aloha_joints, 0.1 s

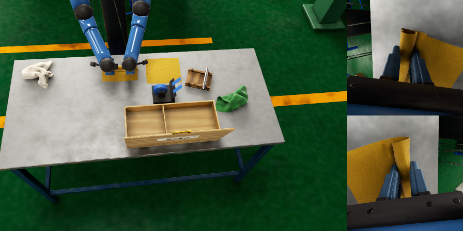R joints -17 24 55 13 -111 -67, 420 -60 883, -56 5 -83, -82 6 57, 21. L joints -20 28 48 9 -110 -74, 428 54 883, -56 4 -82, 82 -6 -57, 21. Torso joints 812. Base. Camera 1540 1 2312, -46 15 -88, 18 98 8
[-0.347, 0.495, 0.846, 0.162, -1.924, -1.291, 0.23, -0.303, 0.426, 0.960, 0.230, -1.945, -1.174, 0.22, 0.812, 0.000, 0.000, 0.000]

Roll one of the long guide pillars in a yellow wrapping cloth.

[-0.353, 0.441, 0.947, 0.150, -1.909, -1.283, 0.00, -0.315, 0.380, 1.050, 0.205, -1.922, -1.160, 0.00, 0.811, 0.000, 0.000, 0.000]
